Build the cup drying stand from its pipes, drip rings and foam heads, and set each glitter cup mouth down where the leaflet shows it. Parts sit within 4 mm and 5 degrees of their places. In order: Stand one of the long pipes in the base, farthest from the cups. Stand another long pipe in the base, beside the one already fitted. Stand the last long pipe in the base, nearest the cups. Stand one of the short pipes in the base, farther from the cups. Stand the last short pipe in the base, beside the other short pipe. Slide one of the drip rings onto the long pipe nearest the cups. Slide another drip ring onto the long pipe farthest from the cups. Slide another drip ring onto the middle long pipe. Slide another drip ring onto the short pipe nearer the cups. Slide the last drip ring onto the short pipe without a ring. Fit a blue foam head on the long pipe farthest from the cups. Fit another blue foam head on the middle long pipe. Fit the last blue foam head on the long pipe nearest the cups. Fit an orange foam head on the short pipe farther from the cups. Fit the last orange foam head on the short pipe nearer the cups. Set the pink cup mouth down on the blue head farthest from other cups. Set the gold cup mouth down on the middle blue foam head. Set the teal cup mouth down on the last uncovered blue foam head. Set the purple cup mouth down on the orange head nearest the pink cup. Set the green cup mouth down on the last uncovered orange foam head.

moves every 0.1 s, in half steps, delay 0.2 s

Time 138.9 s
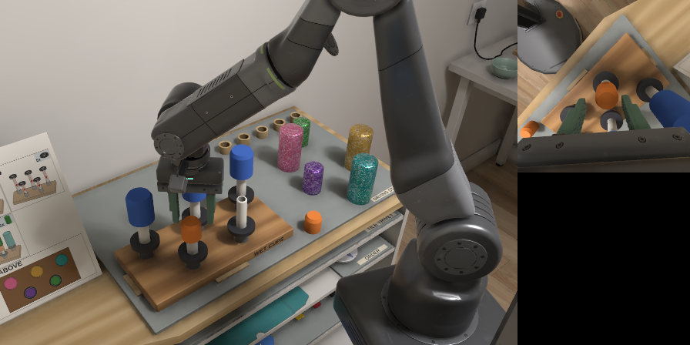C538 R478671432500600499400500503053e537545405

R590500546489500501500
R592504545490500500500
R592506545490500500500
R594508547490500500500
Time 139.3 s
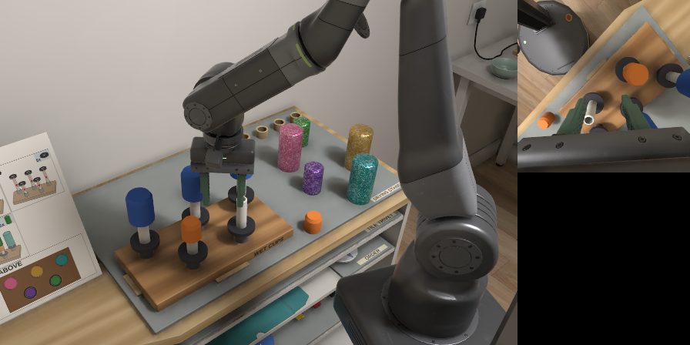C538 R494670440499600492400500503053e546542410

R592518545490500500500
R586534543490500500500
R581550541490500500500
R575560538491500498500
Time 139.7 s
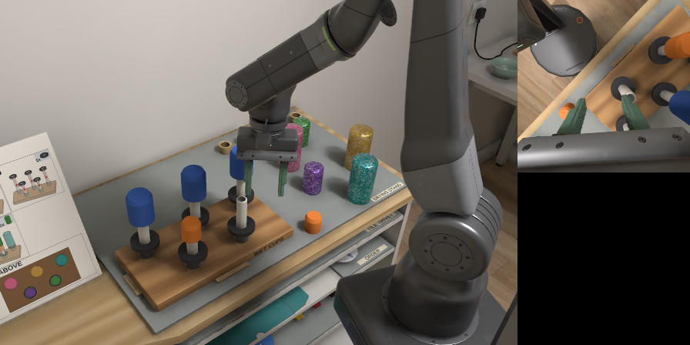C538 R514673450499599484400500504053e551542417

R571562533493498499500
R567560532494500501500
R558552527496500499500
R545542521496500499500
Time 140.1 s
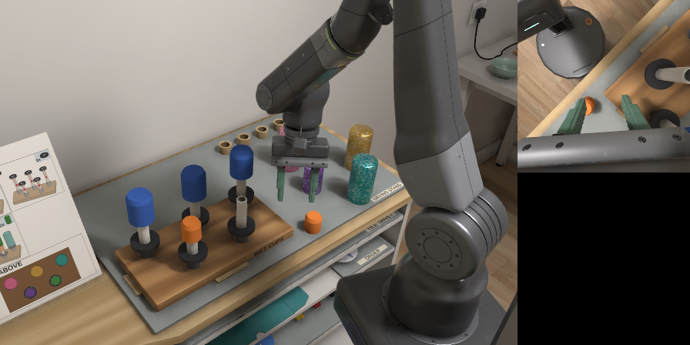C538 R529686458499597477400499503053e547547432

R528526513
R515510504498500499500
hold
hold
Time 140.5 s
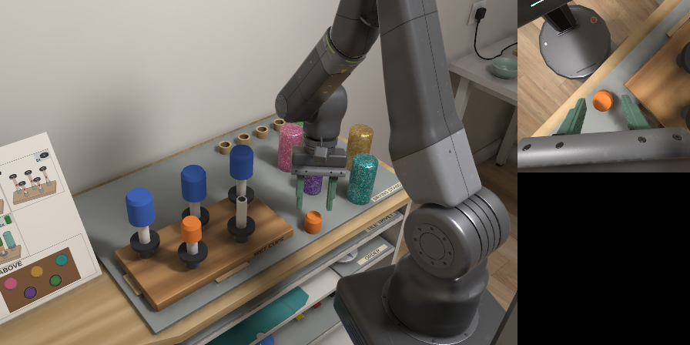C538 R538693462499597474400500503053e546551441

hold
hold
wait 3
R500516500
R500536500
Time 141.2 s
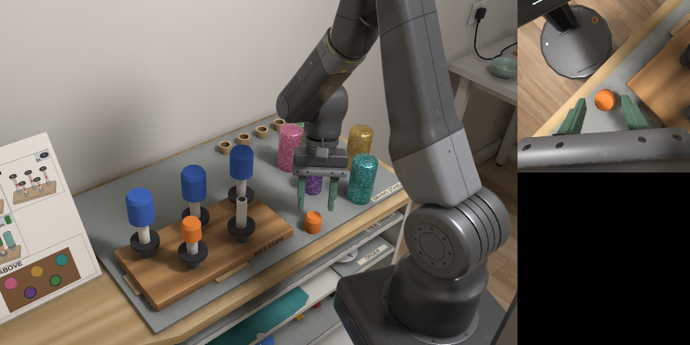C538 R538693462499597474400500503053e546551441

R500554500
R501560498
R501550498
R501534498
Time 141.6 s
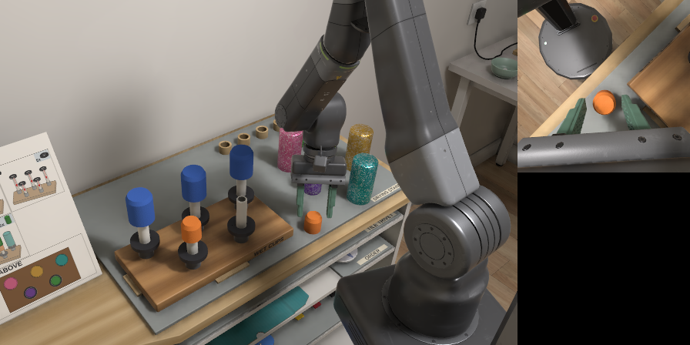C538 R537702462500596474400500503053e540559449

R501516498
hold
R501500498
R501500498500500500484
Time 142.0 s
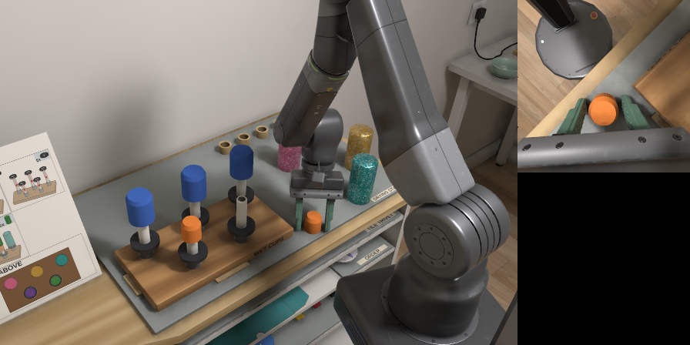C538 R537708462499597474400500503053e538562452

hold
hold
hold
hold
hold
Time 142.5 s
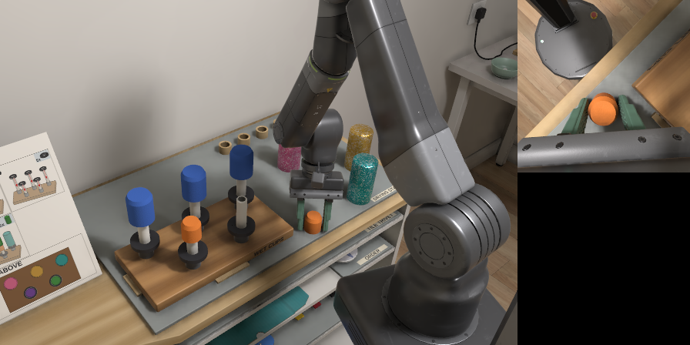C538 R537709462500597474400500503037e537562452

R501496498
R500480497
R497462497
R488438495
R477422494
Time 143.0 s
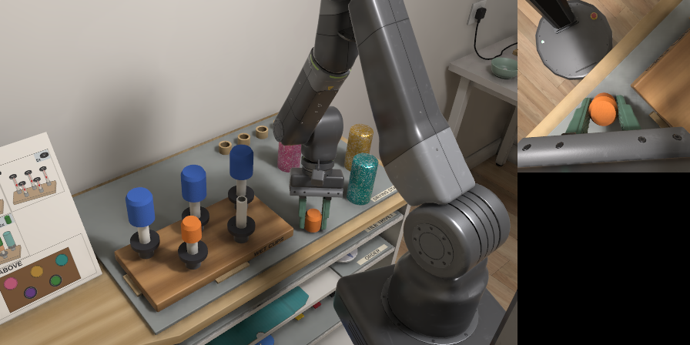C538 R537705462499597474400500503037e539559449

R459416490
R446418487
R440422484500500500500
R435426485
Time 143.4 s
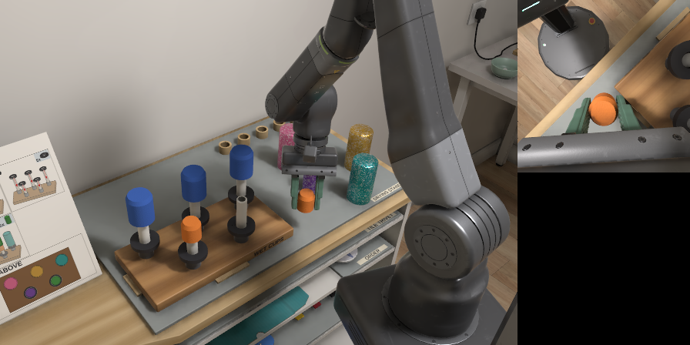C538 R529688460500597474400500503037e545549434

R427436484
R422448482
R419464482
R422476482
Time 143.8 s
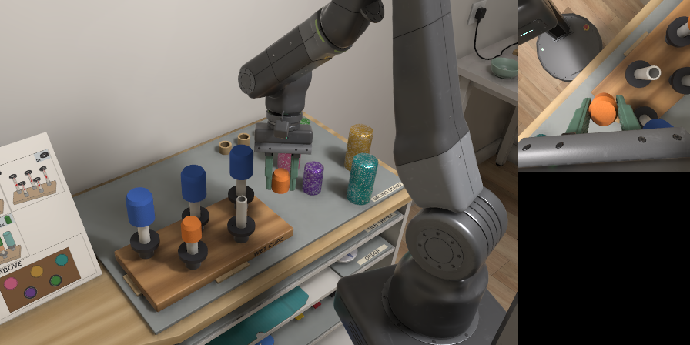C538 R513674457500597474400501503037e547545424

R437488485
R455496489
R478498495
R494498498
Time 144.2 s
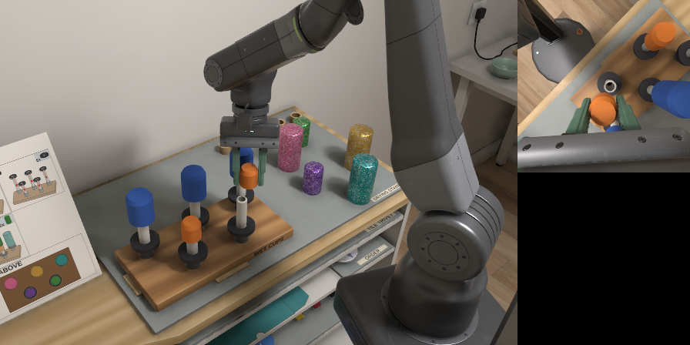C538 R499671454500597474400501503037e542546422

hold
hold
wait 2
R504500501
hold
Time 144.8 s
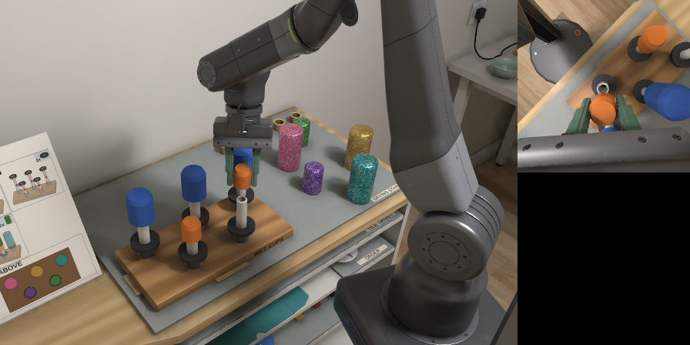C538 R498671454500597474400500503037e542546422

hold
hold
R501500483
R501502467
R503512468
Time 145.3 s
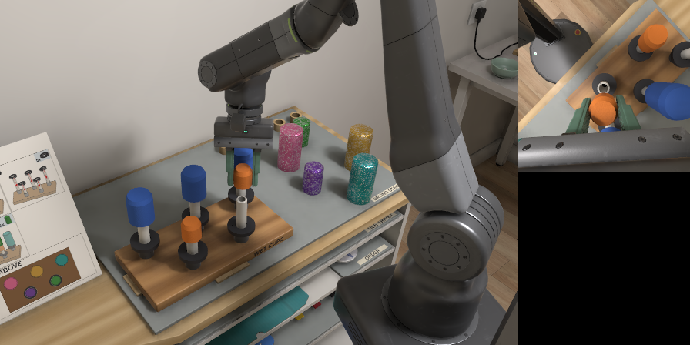C538 R498671454500597474400500503037e542546421

R502524478
R502528491
R501526498
R503532500
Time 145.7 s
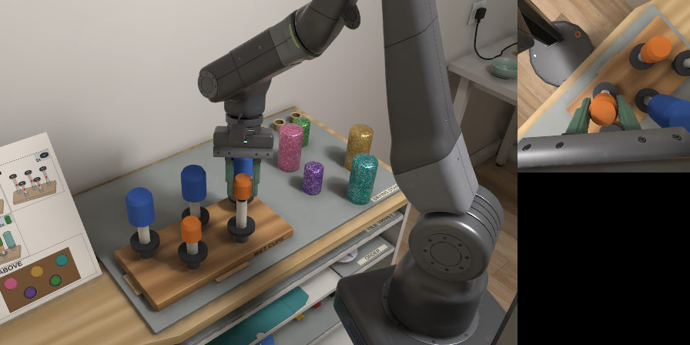C538 R498674448500597474400500503037e540547420

R501540498
R501538498
R503528500
R503514500
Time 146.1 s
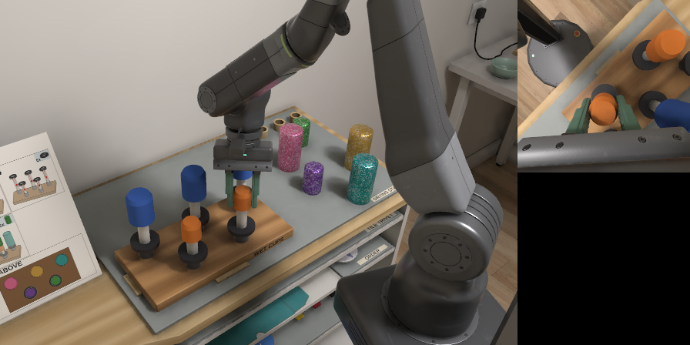C538 R498682448500597474400501503037e534550423

hold
hold
R503500500500500500515
hold
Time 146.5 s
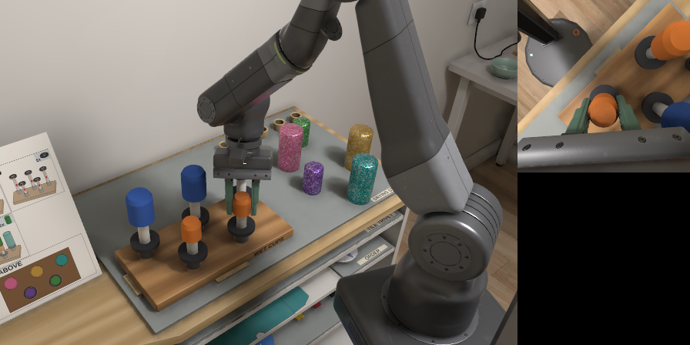C538 R498685448500597474400500503037e533551424

hold
R501500498
R501496498
R501480498
R503458500
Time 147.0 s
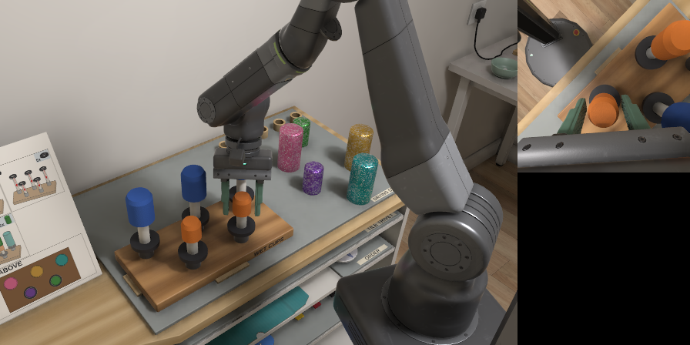C538 R498685448500597474400501503052e533551424

R505434504502500501500
R508418512
R516416534503500500500
R524428556506500499520
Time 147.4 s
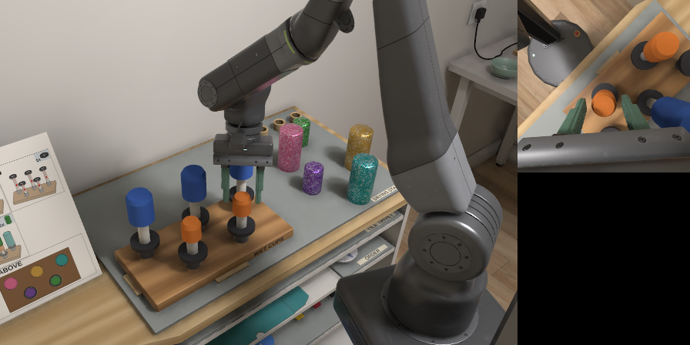C538 R499672449499597475400500503052e542545420

R531444575508500499500
R537460587508500499500
R540480596510500500500
R543496598511500499500
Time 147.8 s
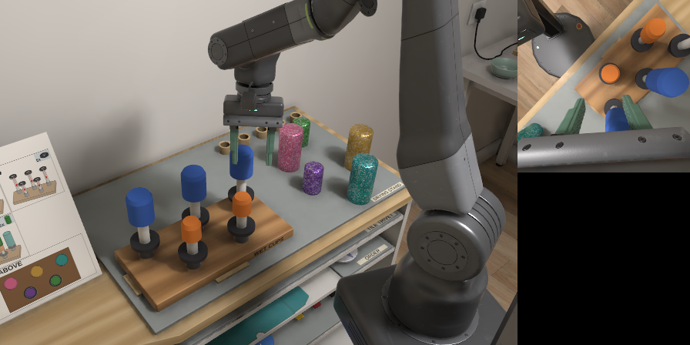C538 R505659464499598480400500503072e550543420

R543508598511500499500
R542518597511500499500
R539530594511500499500
R537538593511500499500
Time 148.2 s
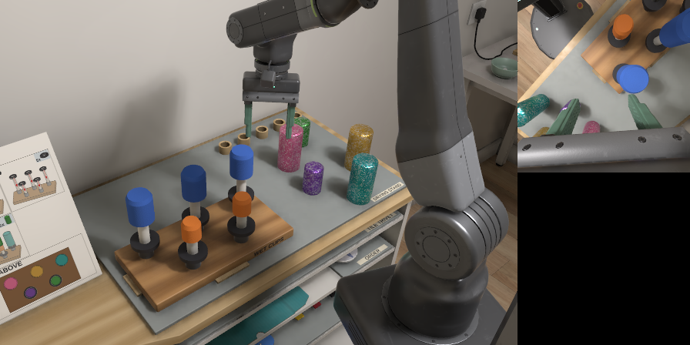C538 R513661485499599487400500504072e550545429

R538540592511500499500
R538542592511500499500
R538540586510500500500
R533536579510498500500
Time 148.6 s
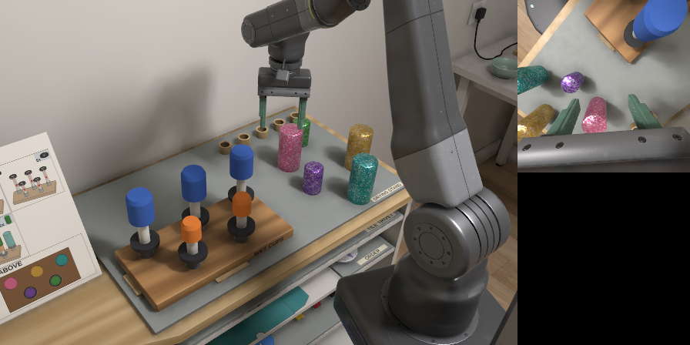C538 R521669505500600494400500504072e548552442

R527530564508498499500
R520522545506500499500
R511512525
R504502508503500500500
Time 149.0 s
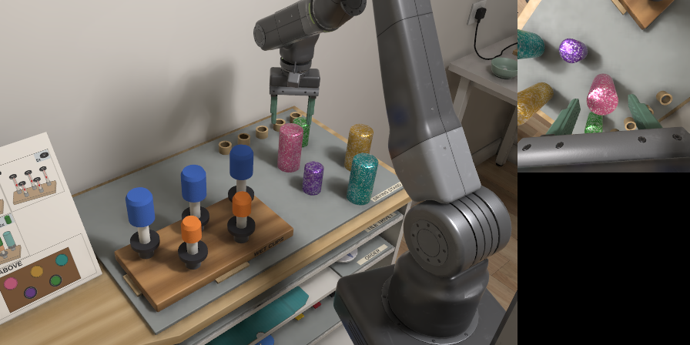C538 R527676520500600499400500503072e548557452

R501498498503500500500
hold
hold
hold
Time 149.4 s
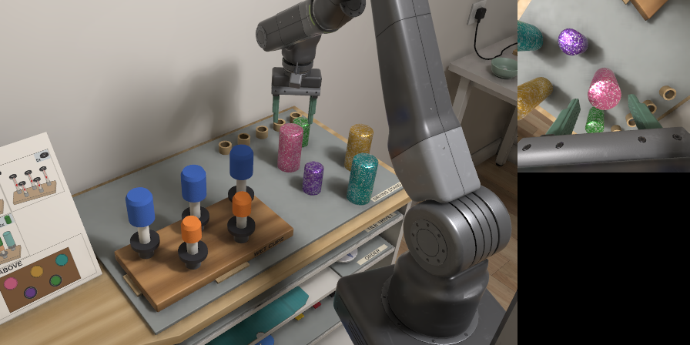C538 R528676521500600500400500503072e548558453

hold
R500500497
hold
R500498497
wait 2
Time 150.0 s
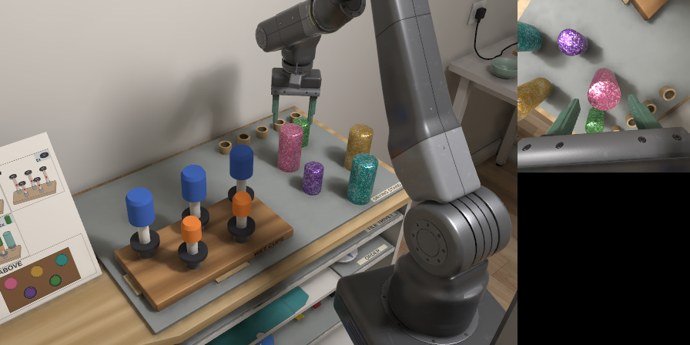C538 R527676521500600500400500503072e548558453

hold
R500518500
R502538501
R502556501
R501562498
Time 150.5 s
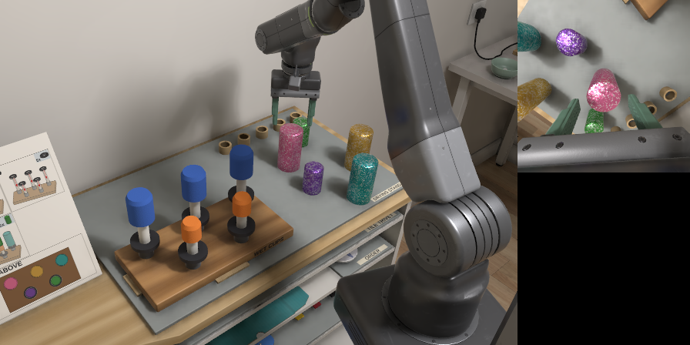C538 R527680521500600500400500503072e547559455

R503554497
R501536498
R501516498
hold
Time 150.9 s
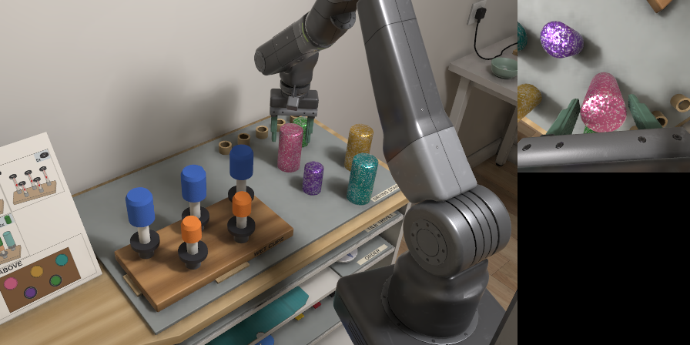C538 R527691521500600500400500503072e544565460

hold
R501498498500500500483
hold
hold
hold
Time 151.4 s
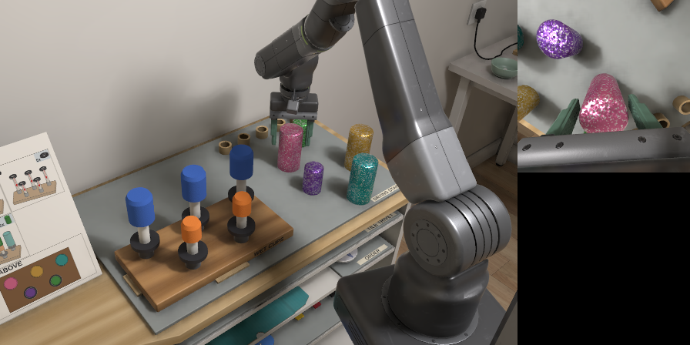C538 R527692521500600500400500503072e544565460

hold
hold
R501494498
R501476498
R500454497
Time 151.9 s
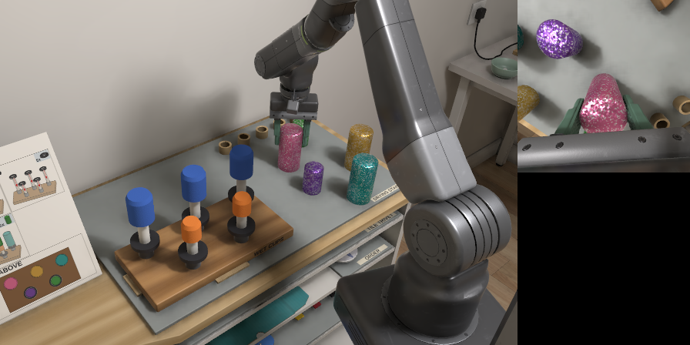C538 R527692521500600500400500503057e544565460

R492430488
R479412478
R465410461
R454416446
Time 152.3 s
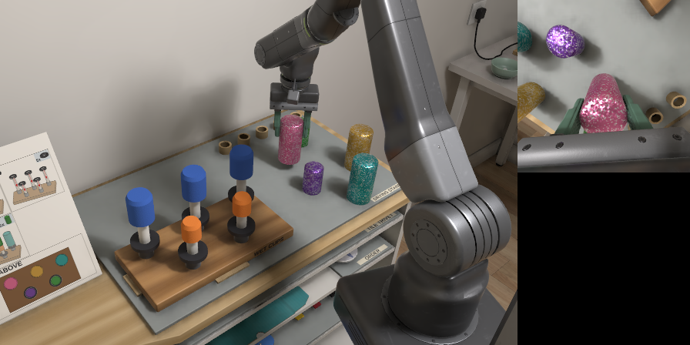C538 R526681519500600500400500503057e546558452

R447422438
R446424440
R446424440
R446424440
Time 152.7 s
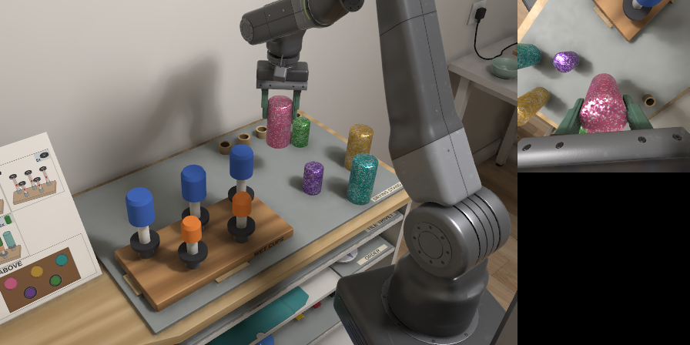C538 R516663508500600500400500503057e547550438

R446426437
R444430436
R439448429
R432468423
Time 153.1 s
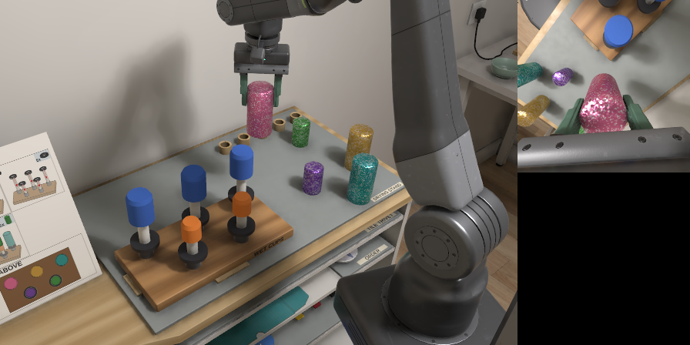C538 R504648495501600500400501503057e549545426

R427486419
R428494417
R428498417
R427498419
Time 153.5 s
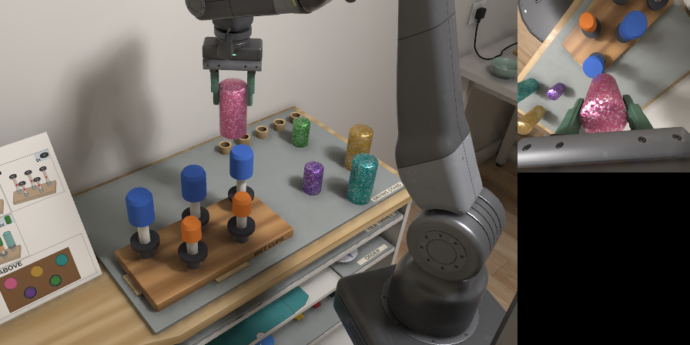C538 R489642479501600500400501503057e546543418

R427498419
R428498417
R428500417
R428498417
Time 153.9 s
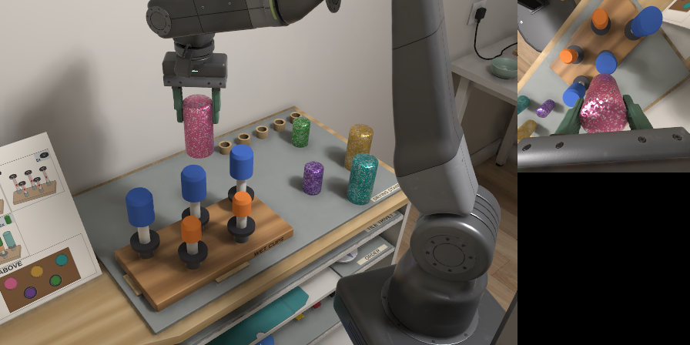C538 R472642461501600500400501503057e541545412

R432498423
R437498429
R451500444
R466500459
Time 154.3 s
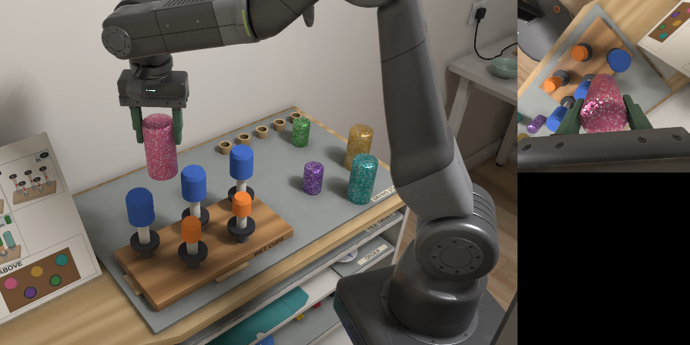C538 R457642444501600500400501503057e533547407

R484498479
hold
hold
hold
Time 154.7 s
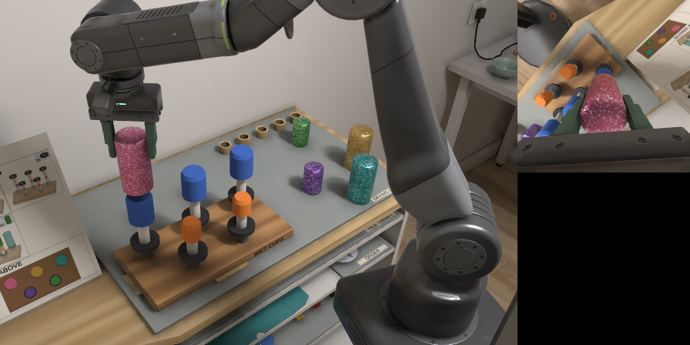C538 R450642437501600500400501503057e530548405

hold
hold
R504498501
hold
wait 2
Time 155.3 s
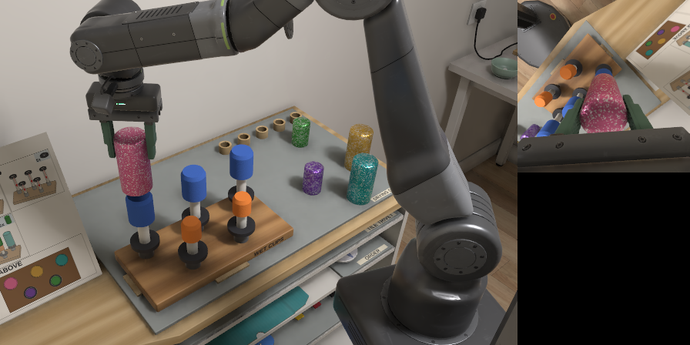C538 R450642437500600500400500503057e530548405

R501512498
R501526498
R501528498
R503524500
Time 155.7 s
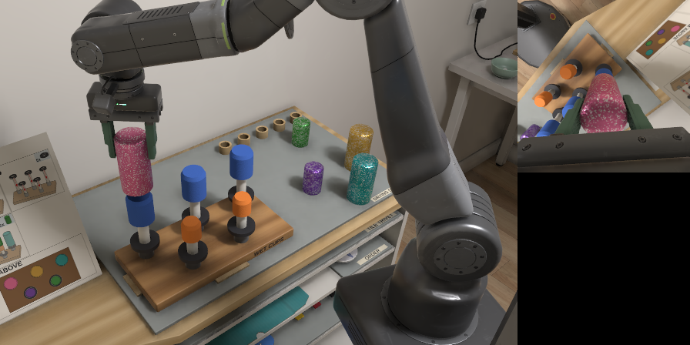C538 R450644437501600500400501503057e529549406

R504532498
R503546500
R503564500
R503574500
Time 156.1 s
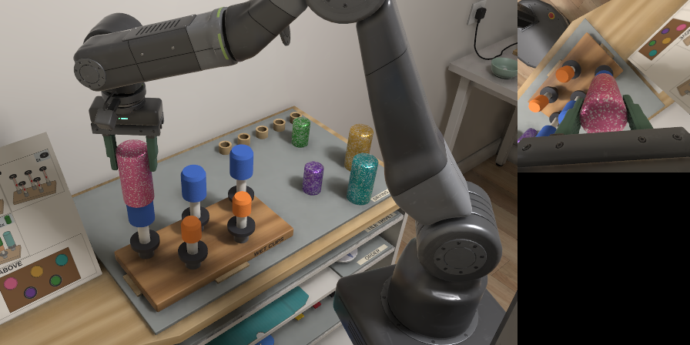C538 R450651437500600500400500503057e526551406

R503574500
R503566500
R503550500
R503532500
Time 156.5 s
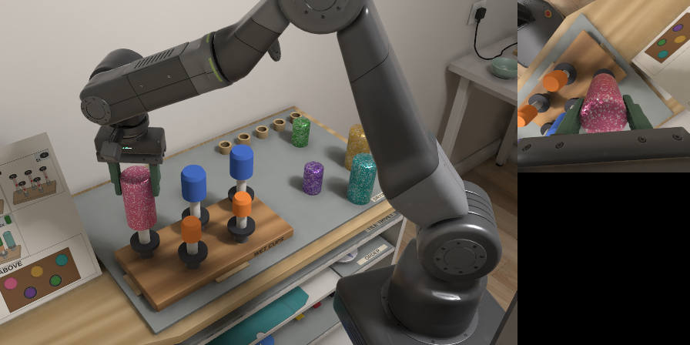C538 R450667437501600500400501503057e519555407

R503514500
hold
hold
R503498500500500500516
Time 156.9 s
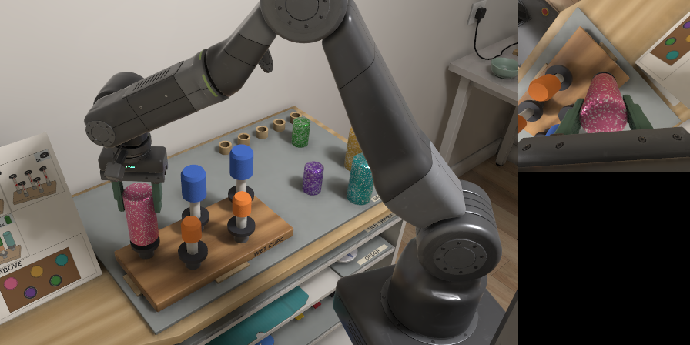C538 R450673437500600500400500503057e517557408

hold
hold
hold
hold
hold
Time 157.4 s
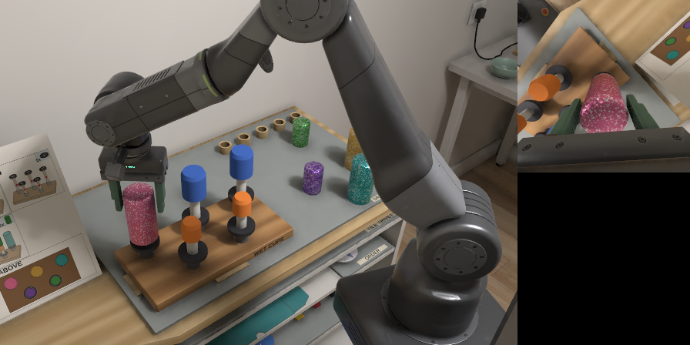C538 R450673437500600500400500503073e517557408

R501488498
R501466498
R504444501
R511430506
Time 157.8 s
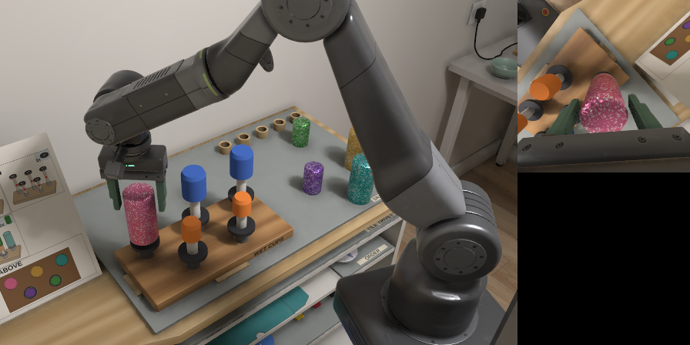C538 R450670437501600500400501503073e519556407

R527438517
R548458532
R568480546
R582492558
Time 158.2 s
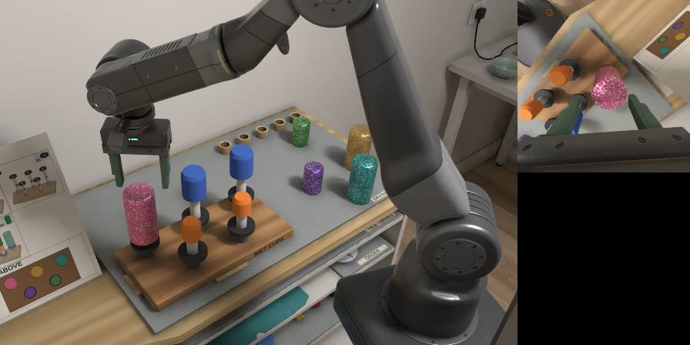C538 R456658441500600500400500503073e527550408

R593498564
R596502566
R594502565
R594502565
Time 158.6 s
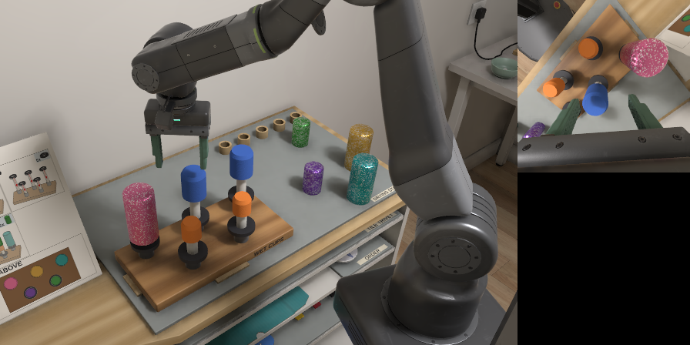C538 R474657454500600500400500503073e538546412

R594504565
R595504563
R595502563
R594502565
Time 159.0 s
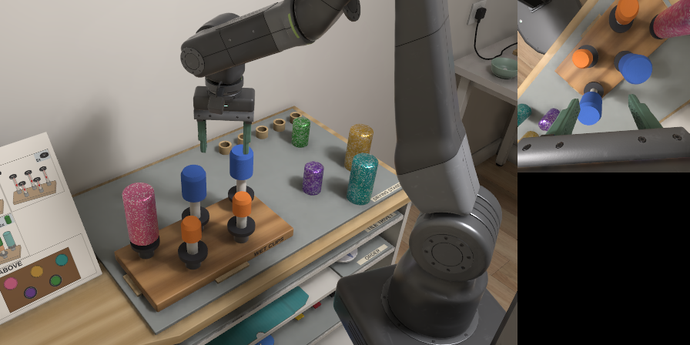C538 R494658468500600500400500503073e547543417

R594504565
R594506565
R593512564
R593520564
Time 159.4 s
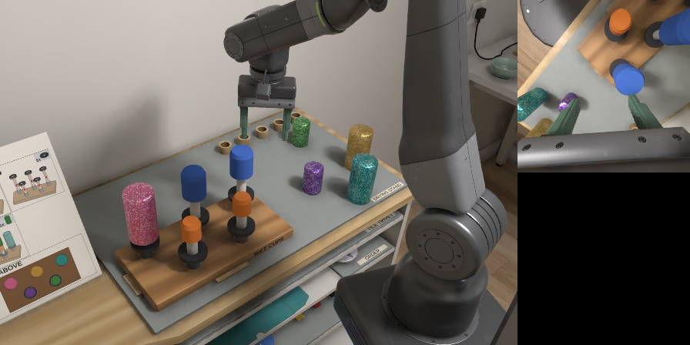C538 R514659482500600499400500503073e554542422

R591524562
R590526564
R590528564
R591528562
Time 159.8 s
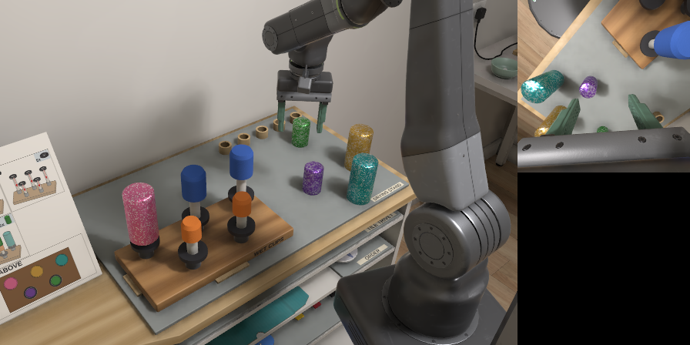C538 R533664495500600500400500503073e557544431

R591526562
R590526564
R588526563
R586526559
